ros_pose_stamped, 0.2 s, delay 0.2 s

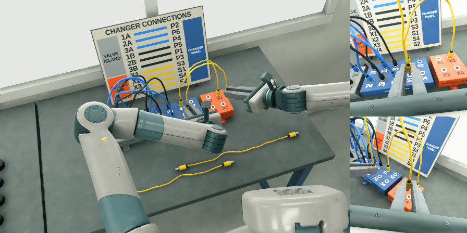R 665 -142 144, 71 49 -50, 56 -83 0, 13. L 657 14 108, 87 6 -49, 6 -100 -1, 13. Base. Camera -70 203 1053, 59 -11 -80, -24 -97 -4
right_pose: {position: {x: 0.6654, y: -0.1417, z: 0.1443}, orientation: {x: -0.828, y: -0.256, z: -0.477, w: 0.148}}
right_gripper: {position: 0.0133}
left_pose: {position: {x: 0.6573, y: 0.0135, z: 0.1079}, orientation: {x: -0.863, y: -0.025, z: -0.504, w: 0.021}}
left_gripper: {position: 0.0134}
base: {forward: 0.0000, left: 0.0000, turn_left: 0.000}

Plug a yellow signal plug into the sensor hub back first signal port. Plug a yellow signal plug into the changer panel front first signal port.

right_pose: {position: {x: 0.7326, y: -0.0947, z: 0.0987}, orientation: {x: -0.825, y: -0.249, z: -0.484, w: 0.149}}
right_gripper: {position: 0.0003}
left_pose: {position: {x: 0.6750, y: 0.0131, z: 0.0987}, orientation: {x: -0.861, y: -0.026, z: -0.507, w: 0.018}}
left_gripper: {position: 0.0000}
